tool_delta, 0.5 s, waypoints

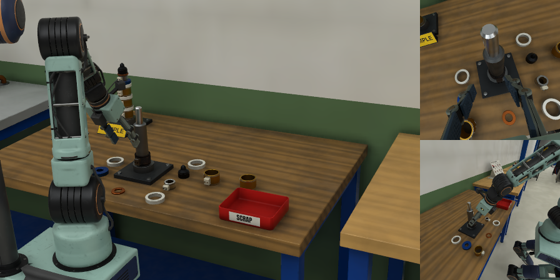R -293 682 1697, 23 86 46, 89 0 -45, 67. Base. Camera 818, -2 38 93, 100 4 0

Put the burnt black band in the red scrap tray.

R511524575499499500500 B500500500
